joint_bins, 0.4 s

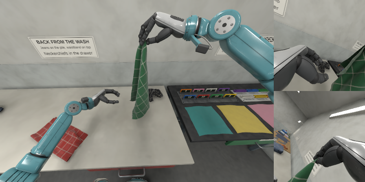R joints 86 42 -59 102 111 -34 -18, 490 -22 1402, 26 70 -67, 23 63 75, 0, tips 10 44 123, 21 46 124, 5 54 127. L joints 17 29 -15 102 75 -42 32, 507 119 1090, 7 -93 -36, -100 -5 -5, 39, tips 15 -20 124, 21 -74 125, 4 -75 125. Torso joints 437. Base. Head 0 42. Camera 115 0 1501, 74 0 -67, 0 -100 0

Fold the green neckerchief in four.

128 128 128 128 128 128 128 0 128 128 128 128 128 128 128 128 128 121 112 123 151 72 136 161 83 127 129 128 128 129 128 128 129 128 128 128 128 128 128 128
